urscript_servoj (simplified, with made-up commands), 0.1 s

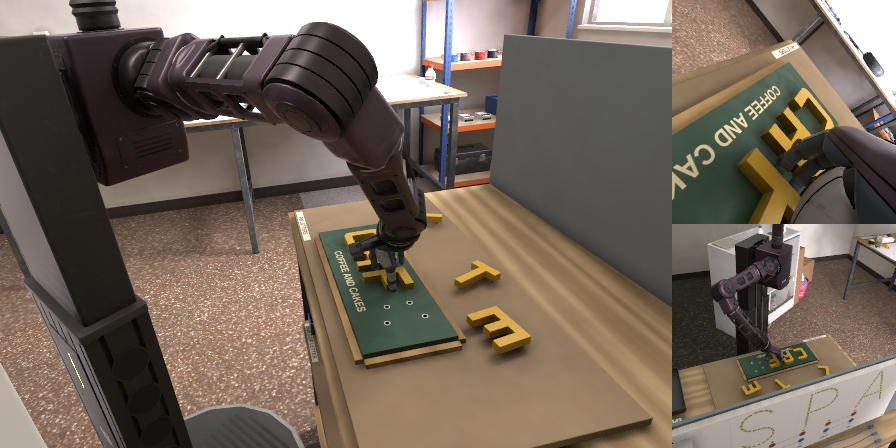R joints 49 101 -101 110 -31 20 73, 269 -380 896, 10 -6 -99, 59 81 1, 41, tips 14 9 105, 24 62 105, 4 62 105, -10 63 101, -23 58 92. Torso joints 750. Base. Camera -273 -765 1341, 66 61 -45, 65 -75 -7
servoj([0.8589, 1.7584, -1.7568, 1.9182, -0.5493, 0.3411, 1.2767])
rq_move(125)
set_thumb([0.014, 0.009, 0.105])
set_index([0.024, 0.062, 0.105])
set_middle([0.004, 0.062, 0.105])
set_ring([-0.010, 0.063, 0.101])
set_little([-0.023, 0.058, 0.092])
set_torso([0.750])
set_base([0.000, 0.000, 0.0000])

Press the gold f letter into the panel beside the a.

servoj([0.8697, 1.7279, -1.7981, 1.8881, -0.5197, 0.3382, 1.2350])
rq_move(171)
set_thumb([0.019, 0.063, 0.079])
set_index([0.017, 0.033, 0.094])
set_middle([0.004, 0.045, 0.100])
set_ring([-0.011, 0.057, 0.100])
set_little([-0.023, 0.059, 0.092])
set_torso([0.748])
set_base([0.000, 0.000, 0.0001])
